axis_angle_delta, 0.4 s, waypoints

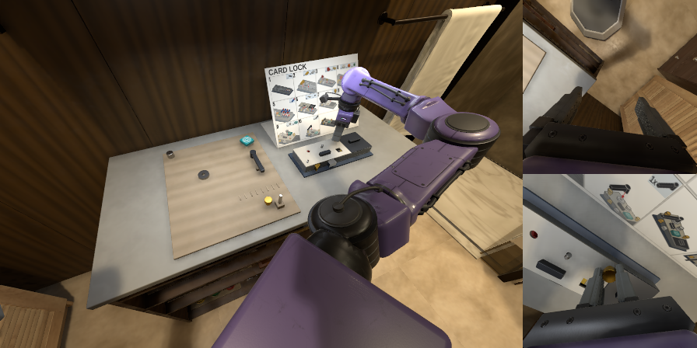R 229 -733 65, 0 0 -100, 24 -97 0, 24. L 408 190 228, 0 0 -100, 0 100 0, 94. Base. Head -53 49. Camera 97 -62 549, 39 -52 -76, -80 -60 0

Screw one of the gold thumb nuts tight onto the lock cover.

right position: -0.1 0.0 0.0; rotation: 0.06 0.12 -0.99 0.6; gripper: 3.9
left position: 0.0 0.0 0.0; rotation: -0.68 -0.65 0.34 0.1
